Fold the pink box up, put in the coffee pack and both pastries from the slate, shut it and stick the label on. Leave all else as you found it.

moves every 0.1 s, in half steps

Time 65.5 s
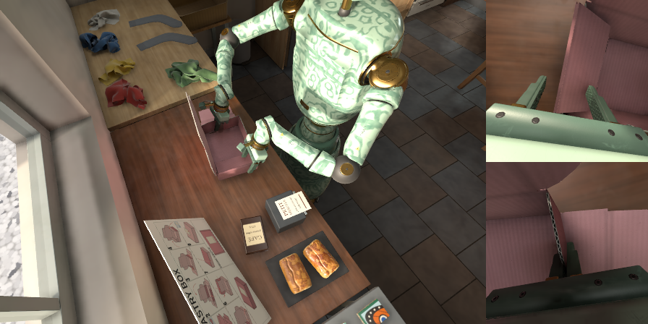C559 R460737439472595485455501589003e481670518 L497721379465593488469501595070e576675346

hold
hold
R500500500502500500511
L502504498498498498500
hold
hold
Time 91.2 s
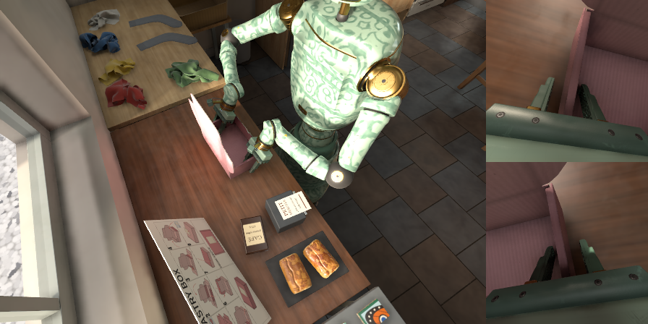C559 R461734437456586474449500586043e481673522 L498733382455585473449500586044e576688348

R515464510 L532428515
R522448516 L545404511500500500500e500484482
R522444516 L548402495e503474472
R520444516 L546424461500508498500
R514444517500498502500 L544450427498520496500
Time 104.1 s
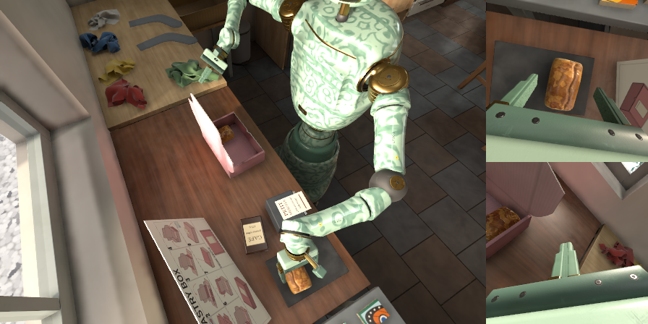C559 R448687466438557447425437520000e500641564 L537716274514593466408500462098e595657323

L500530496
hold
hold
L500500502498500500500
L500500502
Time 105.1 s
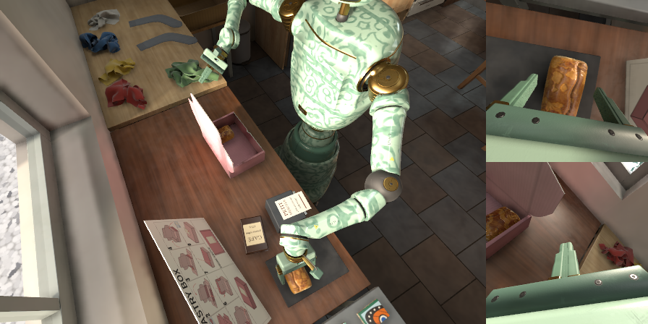C559 R448687466438557447425437520000e500641564 L537726274514593465407499462098e594662325

L500548502
L500526502
L502512502500500500463
L500504500
hold
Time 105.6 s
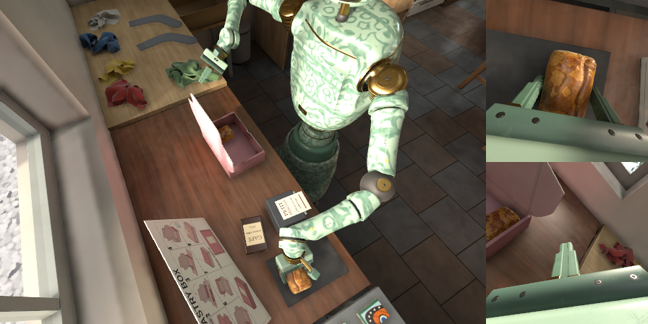C559 R448687466438557447425437520000e500641564 L538733274514593465407499462079e592665326

hold
L500490500
L502452500
L500410502
L501390508
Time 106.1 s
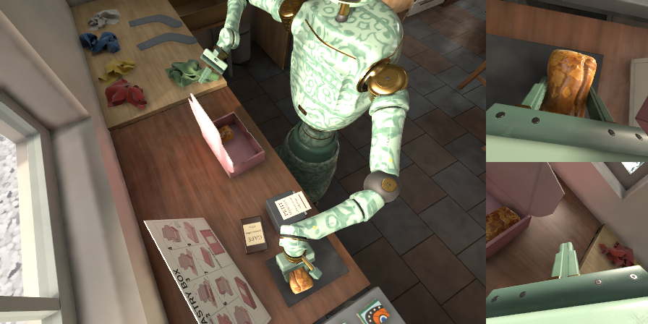C559 R448687466438557447425437520000e500641564 L538724274514592464407499462062e594661324

L498392518500502500500
L491416543500506500500
L483442568502512500500
L481468585502522498500
L481488587500532496500
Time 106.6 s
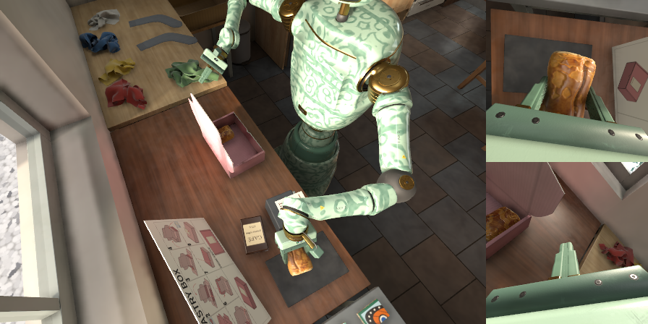C559 R448687466438557447425437520000e500641564 L534705287510593463404499471062e600655322

L481498589500536496500e510496499
L479500587500538498500
L480498589500538498500
L480500589502538496500
L480500589502538496500
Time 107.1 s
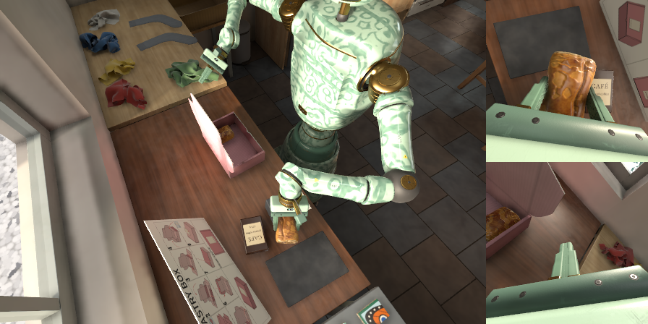C559 R448687466438557447425437520000e500641564 L529705309499592460400501505062e601655322

L479502587500538498500
L479500587500538498500
L479498587500538498500
L479498587500538498500
L479500585500538498500
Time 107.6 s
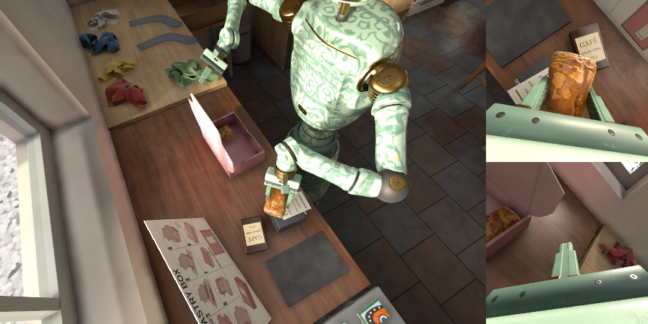C559 R448687466438557447425437520000e500641564 L523705332488592462408504539062e596658323

L475500583500538498500
L471502584500538498500
L467504582500538498500
L463504581500538498500
L460506577500536498500
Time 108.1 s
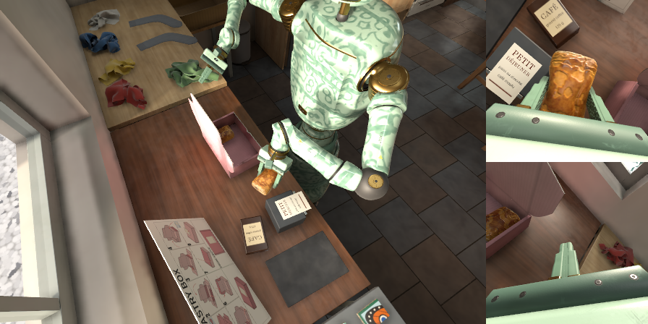C559 R448687466438557447425437521000e500641564 L515706353477592467426506568062e584662327

L456506577500536498500
L452508574500536498500
L450508574500532498500
L446510580502520500500
L441512585e424520561
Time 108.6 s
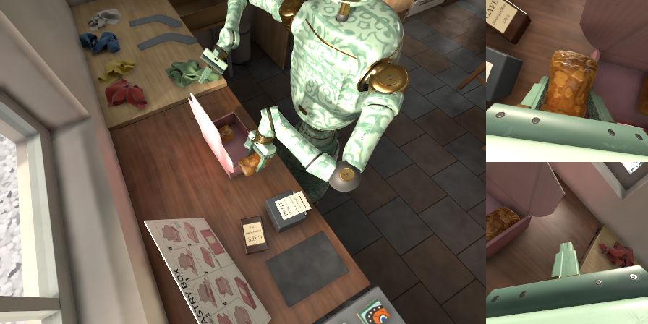C559 R448687466438557447425437520000e500641564 L502708373471592474448507585062e568666337

L440514581e429520566
L446518574
L458518557
L470516541
L484508520
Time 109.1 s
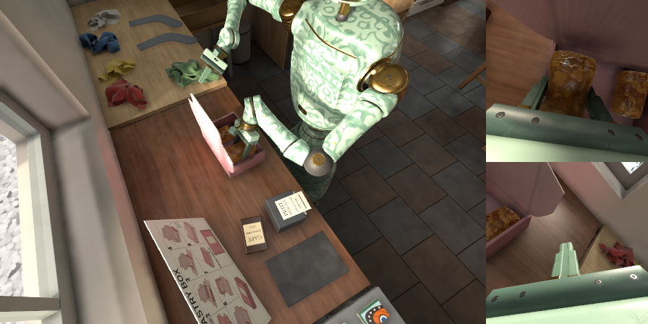C559 R448687466438557447425437521000e500641564 L489713390471592475449507586062e554670352

hold
hold
hold
hold
L498530498
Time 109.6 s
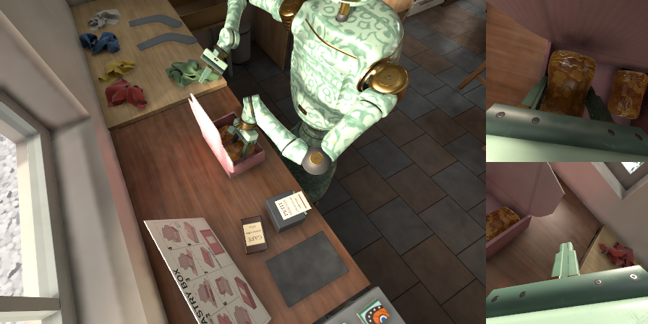C559 R448687466438557447425437520000e500641564 L488713391471592475449507586062e554670352

L494560497
L492572497
L494566497
L496556498
L498544498
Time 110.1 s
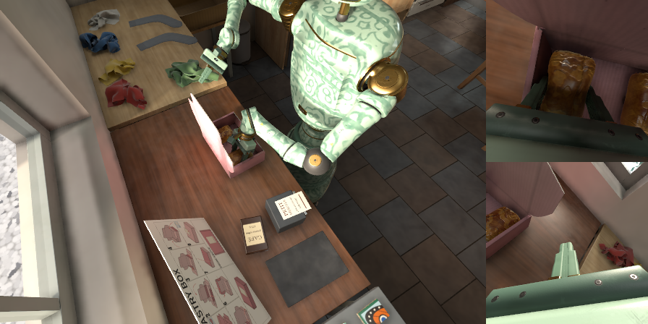C559 R448687466438557447425437520000e500641564 L486728390471592475449507585062e556678356

L500526498
L502512500500500500512
L500500500
L502490502
L506452503
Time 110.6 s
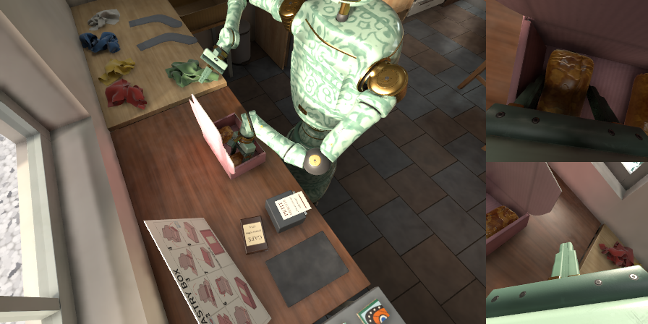C559 R448687466438557447425437520000e500641564 L486732390471592475449507585074e557679357

L512414503
L522400496
L530406483500498500500
L540436461502486500500
L548466442504472498500
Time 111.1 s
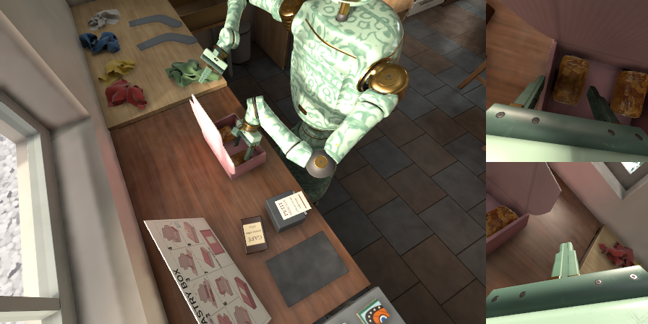C559 R448687466438557447425437521000e500641564 L492711387471592475446506584074e557670348

L551484434506466497500
L551488432508464497504
L553490432508462497500
L553490432508462497506
L551490430506462499500
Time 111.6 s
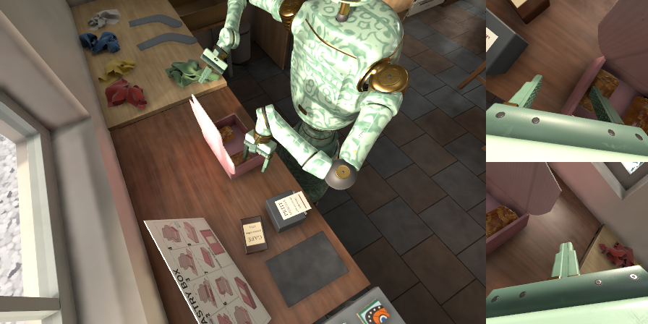C559 R448687466438557447425437520000e500641564 L506708370480594473422502562082e569664336

L547490429506462499505
L536492424508462497500
L522492421508464497505
L505494417508462499500
L491494418508462499505
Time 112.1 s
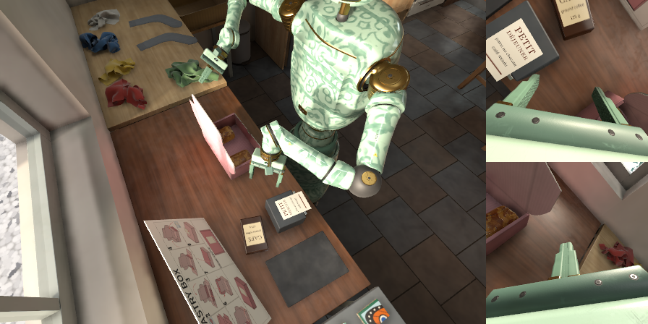C559 R448687466438557447425437520000e500641564 L513706352489596474407499536092e581659328

L479496420506464499500e500498498
L470496425506464499504
L466498425506464499500
L463498424506464499500
L466508427506464499500
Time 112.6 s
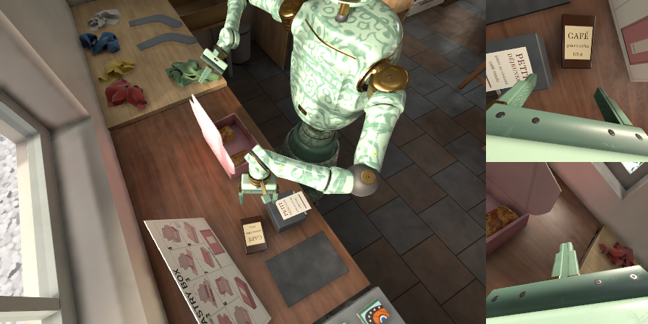C559 R448687466438557447425437521000e500641564 L506706329499598479400499499101e577657328

L469522433506466499500
L477548452502478502500
L489570473500492502500
L497570488
L500552496
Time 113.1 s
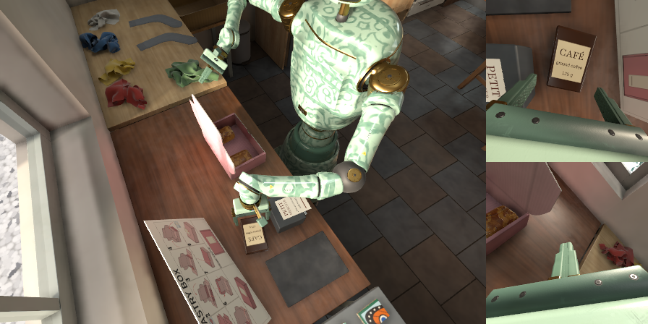C559 R448687466438557447425437520000e500641564 L501717318503599483402500482101e572662333

L498530500
hold
hold
hold
L502530502
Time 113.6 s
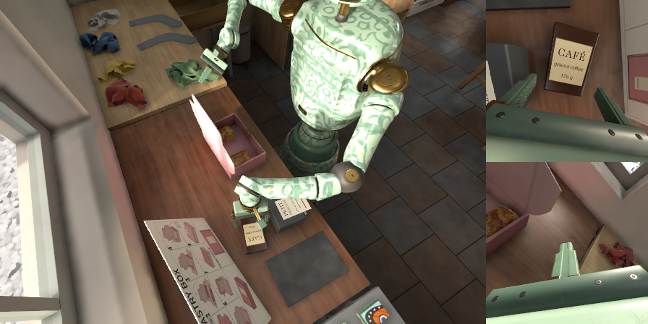C559 R448687466438557447425437520000e500641564 L501722318502598483401499483101e571664334

L500558504
L500562504
L500544502
L502526502
L500512502500500500470
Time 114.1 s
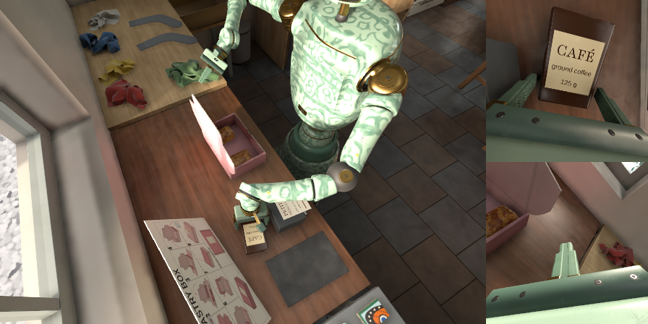C559 R448687466438557447425437520000e500641564 L501734318502598483401499483101e570669337

hold
L500502500
hold
L502492500
L502454500
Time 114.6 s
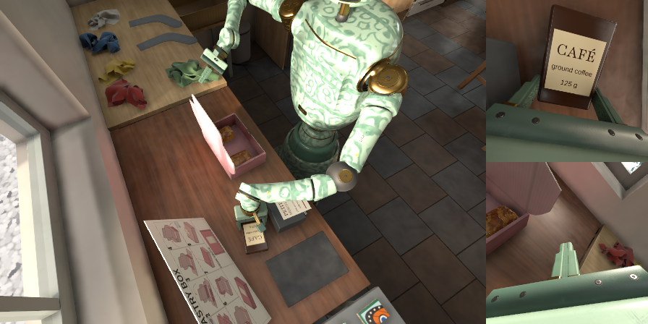C559 R448687466438557447425437520000e500641564 L501734318503598483401500483084e570669337

L500410500
L502386502
L507388507500502500500
L523414528500508500500
L542442552500518500500
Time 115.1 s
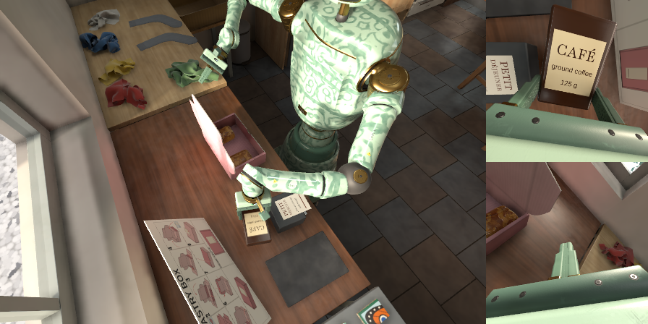C559 R448687466438557447425437520000e500641564 L504709322501598482401498487084e574660331

L556470568500528498500
L560488574500534498500
L561498576500538498500
L563500576502538498500
L561500578502538498500
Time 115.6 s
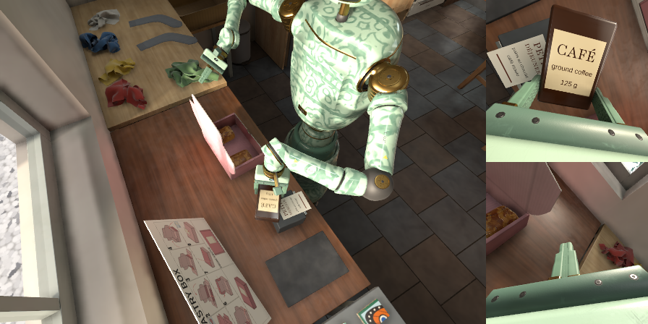C559 R448687466438557447425437520000e500641564 L519707341495598482402499518084e588659325

L557498580500538498500
L548500585500538498500
L534502589500538498500
L508502594500540500500
L484502592502540500500e445524526
